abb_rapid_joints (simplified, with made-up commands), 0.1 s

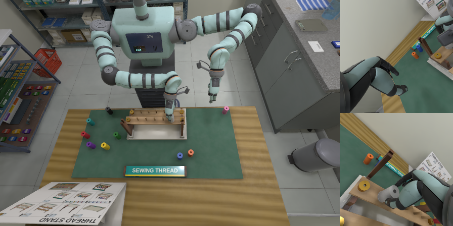R joints 91 3 -77 78 90 -119 147, 448 140 170, 0 0 -100, 97 -26 0, 20, tips 14 17 104, 14 61 105, 5 38 53. L joints 38 106 -30 132 94 -67 72, 397 341 267, -1 0 -100, -100 0 1, 20, tips 13 -17 105, 13 -61 105, 5 -37 62. Torso joints 328. Base. Camera 830 178 913, -48 -5 -88, -1 100 -5
T_ROB_R: MoveAbsJ [91.1,3.1,-77.2,77.8,89.7,-118.9,146.6], v10, fine, tool0;
T_ROB_R: g_MoveTo 20.4;
T_ROB_R: Set_thumb [13.9,16.5,104.2];
T_ROB_R: Set_index [13.6,61.1,105.2];
T_ROB_R: Set_middle [5.2,37.9,52.8];
T_ROB_L: MoveAbsJ [37.5,106.2,-30.0,132.5,94.2,-67.4,72.4], v10, fine, tool0;
T_ROB_L: g_MoveTo 19.5;
T_ROB_L: Set_thumb [13.0,-17.1,104.6];
T_ROB_L: Set_index [12.9,-61.4,105.2];
T_ROB_L: Set_middle [5.5,-37.0,61.9];
Set_torso [327.8];
Set_base [0.0,0.0,0.0];

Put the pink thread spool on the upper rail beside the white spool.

T_ROB_R: MoveAbsJ [91.1,3.2,-77.1,77.8,89.8,-119.0,146.6], v10, fine, tool0;
T_ROB_R: g_MoveTo 24.6;
T_ROB_R: Set_thumb [12.9,13.5,104.2];
T_ROB_R: Set_index [13.1,65.0,105.2];
T_ROB_R: Set_middle [5.2,36.3,59.1];
T_ROB_L: MoveAbsJ [37.4,106.3,-30.0,132.5,94.2,-67.1,72.3], v10, fine, tool0;
T_ROB_L: g_MoveTo 19.6;
T_ROB_L: Set_thumb [12.7,-16.5,104.5];
T_ROB_L: Set_index [12.9,-62.3,105.2];
T_ROB_L: Set_middle [5.4,-37.1,61.6];
Set_base [-0.1,0.0,0.0];
